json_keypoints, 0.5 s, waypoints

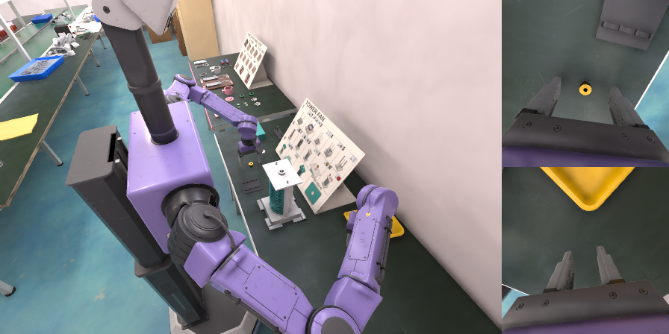R 501 -269 102, 0 0 -100, 71 -71 0, 39. L 342 289 30, -1 0 -100, -100 -1 1, 79. Base. Camera 113 -530 812, 19 70 -69, 94 -33 -7
{"right": {"points": [500.9, -268.5, 221.9, 480.0, -248.1, 101.9, 521.7, -289.8, 102.0]}, "left": {"points": [342.3, 289.4, 149.6, 292.2, 288.7, 29.9, 391.0, 289.2, 29.4]}, "base": [0.0, 0.0, 0.000]}

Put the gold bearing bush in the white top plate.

{"left": {"points": [342.5, 289.5, 144.5, 299.9, 288.8, 24.7, 383.7, 289.3, 24.2]}}
